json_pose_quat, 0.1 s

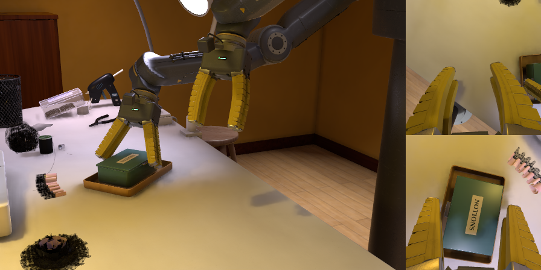R 784 89 40, 26 47 -84, 89 -45 3, 110. L 604 273 181, 23 36 -90, 84 -54 0, 64. Camera 757 1143 425, -14 -95 -29, -99 14 1
{"right": {"position": [0.784, 0.089, 0.040], "rotation": [0.138, -0.815, -0.506, -0.247], "gripper": 0.110}, "left": {"position": [0.604, 0.273, 0.181], "rotation": [0.105, -0.857, -0.467, -0.191], "gripper": 0.064}}

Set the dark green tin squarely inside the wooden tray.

{"right": {"position": [0.781, 0.085, 0.066], "rotation": [0.139, -0.813, -0.510, -0.246]}, "left": {"position": [0.604, 0.273, 0.182]}}
